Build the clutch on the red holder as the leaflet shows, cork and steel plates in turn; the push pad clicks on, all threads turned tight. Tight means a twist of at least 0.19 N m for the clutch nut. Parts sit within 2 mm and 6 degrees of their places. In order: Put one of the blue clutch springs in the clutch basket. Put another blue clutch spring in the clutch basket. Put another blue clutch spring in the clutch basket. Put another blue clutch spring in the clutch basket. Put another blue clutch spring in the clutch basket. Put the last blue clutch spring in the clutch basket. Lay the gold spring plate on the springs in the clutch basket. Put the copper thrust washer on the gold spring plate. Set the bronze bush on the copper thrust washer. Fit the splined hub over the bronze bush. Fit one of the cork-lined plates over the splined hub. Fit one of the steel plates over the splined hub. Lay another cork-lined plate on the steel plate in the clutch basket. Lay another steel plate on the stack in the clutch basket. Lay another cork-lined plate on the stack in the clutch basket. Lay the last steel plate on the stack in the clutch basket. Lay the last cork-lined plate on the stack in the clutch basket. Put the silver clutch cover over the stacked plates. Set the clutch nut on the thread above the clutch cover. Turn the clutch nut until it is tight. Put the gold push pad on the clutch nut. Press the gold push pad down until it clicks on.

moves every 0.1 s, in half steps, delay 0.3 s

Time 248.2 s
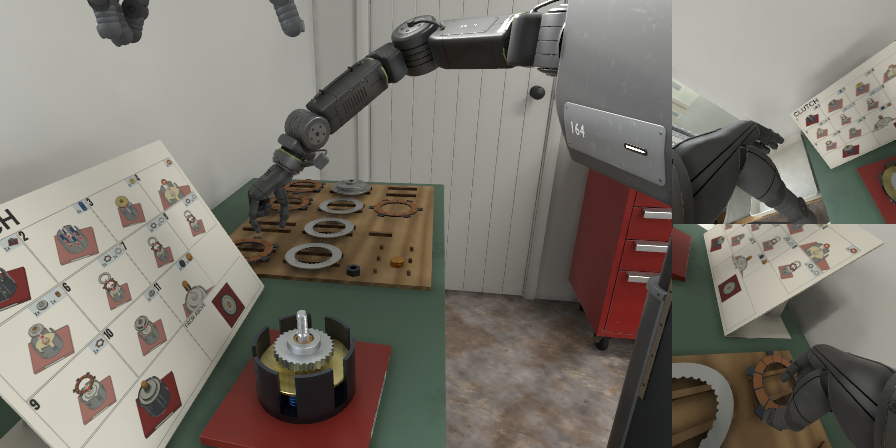C523 R462583456500600500411500455024t513514605i513564606m505537562r492534555l482532550e540503498 L479495325500600500600500506081t513510603i518411604m503410605r489410602l476412586e563459280

hold
hold
hold
R502498498
R502498496
R502498494
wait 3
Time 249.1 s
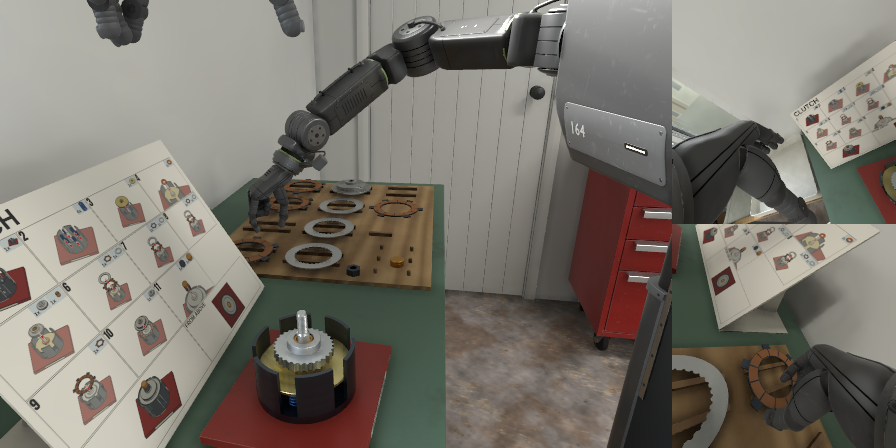C523 R461584458500600500410500457024t513514605i513564606m505537562r492534555l482532550e540504499 L479495325500600500600500506081t513510603i518411604m503410605r489410602l476412586e563459280

hold
R504508496
R505518492
R505534486
R507546484500502500500
R505550486
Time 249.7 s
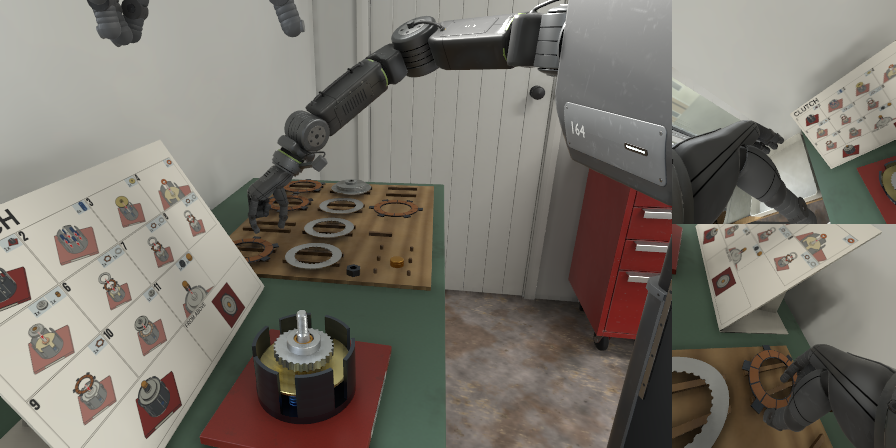C523 R461584458500600500410500457024t513514605i513564606m505537562r492534555l482532550e540504498 L479495325500600500600500506081t513510603i518411604m503410605r489410602l476412586e563459280

R505546492
R504534496
R504524498
hold
hold
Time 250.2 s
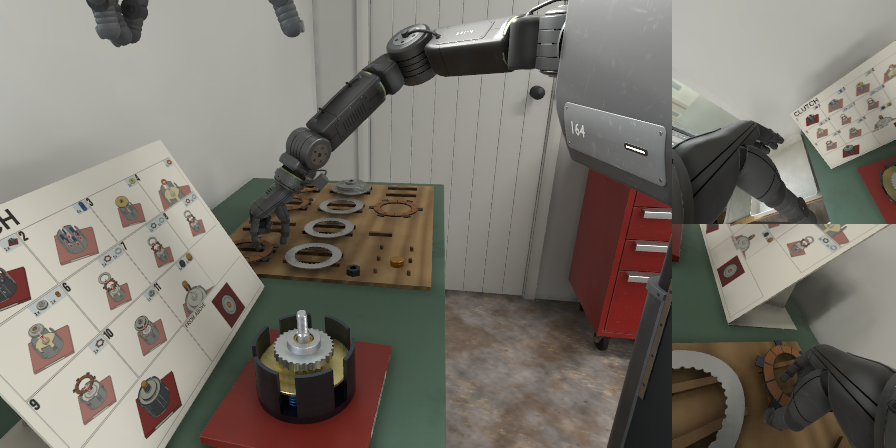C523 R462592455500600500410500457024t513514605i513564606m505537562r492534555l482532550e538508496 L479495325500600500600500506081t513510603i518411604m503410605r489410602l476412586e563459280

hold
R502504500
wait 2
R502502500500500498500i499501499
R502498500502500496500
R502496500
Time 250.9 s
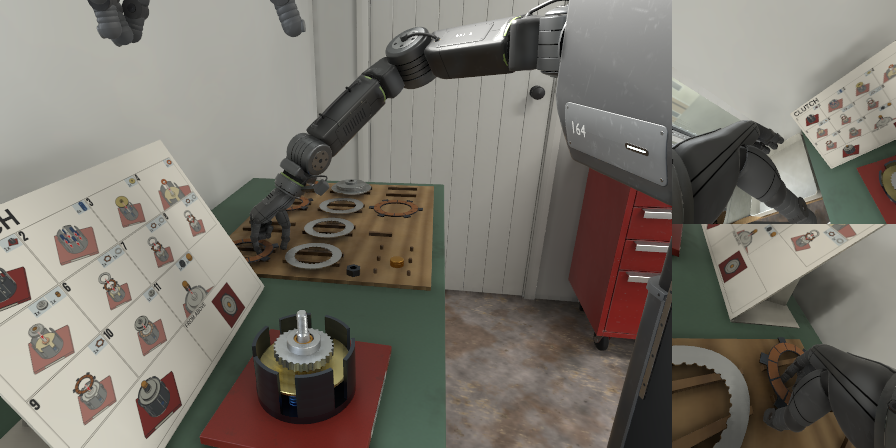C523 R462595455500600500409500458024t512514605i513564606m505537562r492534555l482532550e537509495 L479495325500600500600500506081t513510603i518411604m503410605r489410602l476412586e563459280

R502494500502500496500t501500499
Ri500500501
hold
Rt500500501
Rt500502501i501497500
